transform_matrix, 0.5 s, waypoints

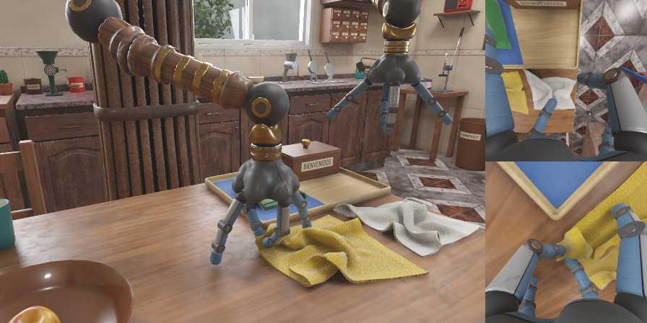R 650 36 19, 0 1 -100, 100 5 0, 4, tips 0 -14 174, 116 0 177, -1 9 173, -115 0 177. L 577 467 211, -1 0 -100, -71 70 1, 65, tips 0 43 179, 147 0 157, 0 -42 179, -145 0 158. Base. Camera 1167 -307 389, -83 47 -30, 49 87 0
right matrix: -0.054 0.999 0.001 0.650 0.999 0.054 0.009 0.036 0.009 0.001 -1.000 0.019; gripper: 0.004; thumb: 0.000 -0.014 0.174; index: 0.116 0.000 0.177; middle: -0.001 0.009 0.173; ring: -0.115 0.000 0.177
left matrix: -0.700 -0.714 -0.007 0.577 -0.714 0.700 0.002 0.467 0.003 0.007 -1.000 0.211; gripper: 0.065; thumb: 0.000 0.043 0.179; index: 0.147 0.000 0.157; middle: 0.000 -0.042 0.179; ring: -0.145 0.000 0.158
base: 0.000 0.000 0.000

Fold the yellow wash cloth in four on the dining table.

right matrix: -0.063 0.998 0.001 0.652 0.998 0.063 0.007 0.022 0.007 0.002 -1.000 0.044; gripper: 0.000; thumb: 0.000 -0.011 0.173; middle: 0.000 0.004 0.170
left matrix: -0.700 -0.714 -0.007 0.587 -0.714 0.700 0.003 0.420 0.003 0.007 -1.000 0.205; thumb: 0.000 0.042 0.179; index: 0.146 0.000 0.157; middle: 0.000 -0.041 0.179; ring: -0.146 0.000 0.158
